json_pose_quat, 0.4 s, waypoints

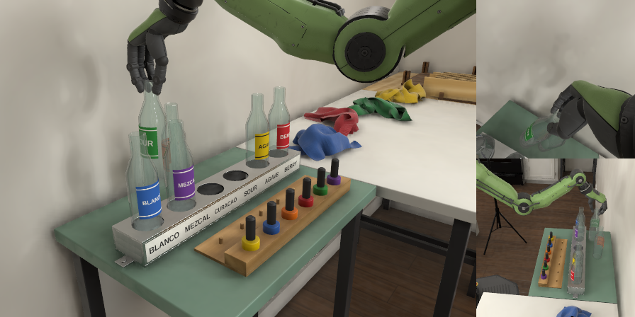R 694 -255 1079, 3 6 -100, 93 -36 0, 19, tips 15 30 124, 22 63 125, 3 64 126, -12 58 121. Base. Camera 330 396 1237, 27 -88 -38, -96 -29 -1
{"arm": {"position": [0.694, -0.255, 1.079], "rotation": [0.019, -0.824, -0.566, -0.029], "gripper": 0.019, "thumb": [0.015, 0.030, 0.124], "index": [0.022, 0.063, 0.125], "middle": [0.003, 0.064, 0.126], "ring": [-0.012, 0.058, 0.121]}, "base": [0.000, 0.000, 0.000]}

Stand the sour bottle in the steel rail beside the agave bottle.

{"arm": {"position": [0.623, -0.303, 1.085], "rotation": [0.018, -0.879, -0.475, -0.030], "gripper": 0.004, "thumb": [0.016, 0.050, 0.117], "index": [0.021, 0.052, 0.121], "middle": [0.004, 0.055, 0.123]}}
